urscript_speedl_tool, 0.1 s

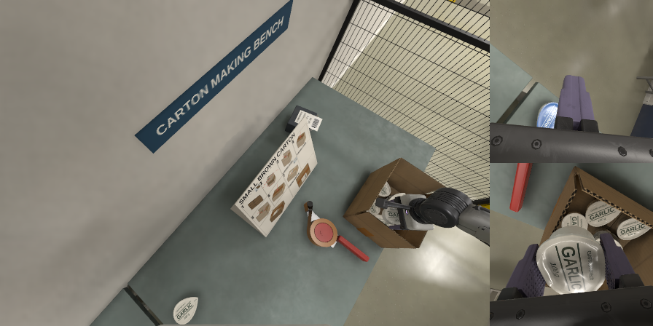R 481 667 78, 0 100 0, 5 0 100, 62. L 82 669 -577, 58 68 -45, -14 -46 -88, 0. Base. Head 0 69. Camera 1766, 0 93 36, 100 0 0

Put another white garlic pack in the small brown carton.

speedl(in_tool([-0.244, 0.100, 0.024, -0.01, -0.03, 0.29]), a=5) # right
rq_move(90) # right
speedl(in_tool([0.000, 0.000, 0.000, 0.00, 0.00, 0.00]), a=5) # left
rq_move(254) # left
set_base([0.000, 0.000, 0.00])
set_head([0.00, 0.00])
